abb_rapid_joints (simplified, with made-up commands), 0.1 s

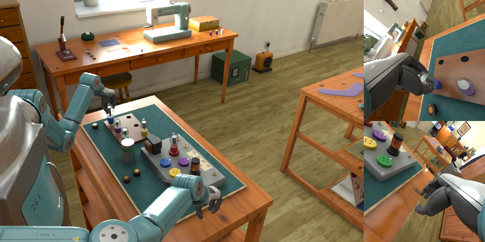R joints 79 2 -92 57 -115 47 -153, 581 60 104, 0 0 -100, 81 58 0, 32, tips 15 23 125, 21 70 126, 4 70 126. L joints 3 27 67 103 9 -91 5, 205 705 109, 0 0 -100, -38 -93 0, 33, tips 15 -23 124, 21 -72 125, 4 -72 125. Torso joints 472. Base. Camera 419 -603 915, 9 82 -56, 100 -9 3
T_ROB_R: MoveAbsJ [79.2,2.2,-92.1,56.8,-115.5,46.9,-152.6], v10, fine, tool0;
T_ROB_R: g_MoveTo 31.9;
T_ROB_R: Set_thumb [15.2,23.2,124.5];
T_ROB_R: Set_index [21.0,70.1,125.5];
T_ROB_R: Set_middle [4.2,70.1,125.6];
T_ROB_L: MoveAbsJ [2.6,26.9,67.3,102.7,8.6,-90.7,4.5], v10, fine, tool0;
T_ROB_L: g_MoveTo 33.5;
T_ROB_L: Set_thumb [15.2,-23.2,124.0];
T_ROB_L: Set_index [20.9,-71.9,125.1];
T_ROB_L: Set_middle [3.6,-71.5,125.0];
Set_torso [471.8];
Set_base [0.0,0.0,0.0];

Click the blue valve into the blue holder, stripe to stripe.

T_ROB_R: g_MoveTo 32.5;
T_ROB_R: Set_thumb [15.4,23.2,124.6];
T_ROB_R: Set_index [21.0,70.7,125.2];
T_ROB_R: Set_middle [4.2,69.6,125.2];
T_ROB_L: MoveAbsJ [1.9,31.9,69.3,104.4,17.7,-96.8,-3.0], v300, fine, tool0;
T_ROB_L: g_MoveTo 18.9;
T_ROB_L: Set_thumb [16.3,-41.3,120.0];
T_ROB_L: Set_index [20.9,-58.4,122.3];
T_ROB_L: Set_middle [4.6,-64.1,123.0];
